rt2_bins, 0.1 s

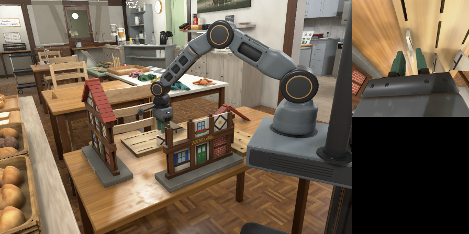R 590 36 98, 0 0 -100, 87 -49 0, 26. Base. Camera 25 930 521, 46 -82 -33, -88 -47 -4

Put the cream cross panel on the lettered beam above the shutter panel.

0 128 128 127 128 128 128 184 128 128 128
